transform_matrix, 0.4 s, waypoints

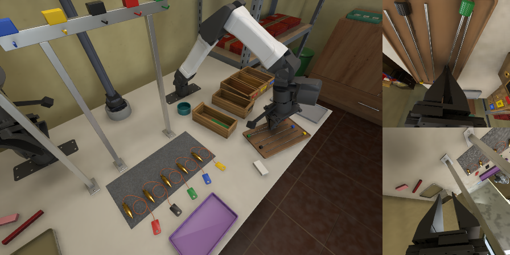R 205 -238 940, 59 -1 -81, 35 90 24, 26. L 481 420 797, 14 33 -93, -95 32 -2, 3. Camera 650 -97 1301, -54 41 -74, 62 78 -2
right matrix: -0.729 0.353 0.586 0.205 0.428 0.904 -0.012 -0.238 -0.534 0.242 -0.810 0.940; gripper: 0.026
left matrix: -0.295 -0.946 0.135 0.481 -0.888 0.324 0.328 0.420 -0.354 -0.023 -0.935 0.797; gripper: 0.003

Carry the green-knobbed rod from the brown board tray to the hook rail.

right matrix: -0.744 0.308 0.593 0.195 0.452 0.885 0.107 -0.185 -0.492 0.348 -0.798 0.945
left matrix: -0.285 -0.949 0.132 0.466 -0.914 0.311 0.262 0.404 -0.289 -0.046 -0.956 0.825; gripper: 0.000
